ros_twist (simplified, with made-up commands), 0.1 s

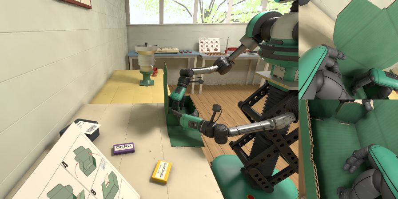R 531 -29 18, -6 -7 -100, 66 75 -9, 34, tips 15 21 125, 23 69 124, 6 71 124, -10 40 66, -21 39 60. L 531 108 83, 1 -100 -7, -100 -1 -1, 72, tips 15 12 123, 15 -106 124, 6 -43 74, -10 -40 67, -22 -39 60. Base. Camera 703 855 470, 0 -92 -40, -100 1 -1

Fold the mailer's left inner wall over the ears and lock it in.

right_twist: {linear: {x: -0.001, y: -0.004, z: -0.021}, angular: {x: 0.00, y: 0.00, z: 0.00}}
right_gripper: {position: 0.037}
right_thumb: {thumb_x: 0.000, thumb_y: 0.000, thumb_z: 0.000}
right_index: {index_x: 0.000, index_y: 0.000, index_z: 0.000}
right_middle: {middle_x: 0.000, middle_y: 0.000, middle_z: 0.000}
right_ring: {ring_x: 0.000, ring_y: 0.000, ring_z: 0.000}
right_little: {little_x: 0.000, little_y: 0.000, little_z: 0.000}
left_twist: {linear: {x: 0.000, y: 0.000, z: 0.000}, angular: {x: 0.00, y: 0.00, z: 0.00}}
left_gripper: {position: 0.072}
left_thumb: {thumb_x: 0.000, thumb_y: 0.000, thumb_z: 0.000}
left_index: {index_x: 0.000, index_y: 0.000, index_z: 0.000}
left_middle: {middle_x: 0.000, middle_y: 0.000, middle_z: 0.000}
left_ring: {ring_x: 0.000, ring_y: 0.000, ring_z: 0.000}
left_little: {little_x: 0.000, little_y: 0.000, little_z: 0.000}
cmd_vel: {linear: {x: 0.000, y: 0.000}, angular: {z: 0.00}}
